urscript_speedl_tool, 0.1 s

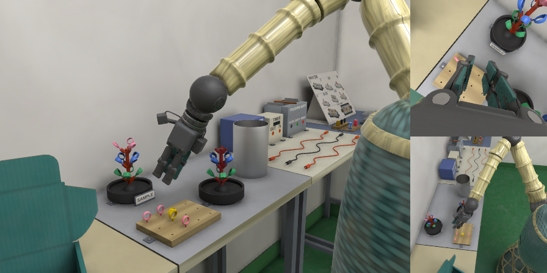R -102 309 827, -47 87 17, 36 1 93, 28. Camera 1261, -1 26 97, 100 2 0

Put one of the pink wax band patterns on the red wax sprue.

speedl(in_tool([-0.011, -0.059, 0.097, -0.52, 0.22, 0.84]), a=5)
rq_move(191)
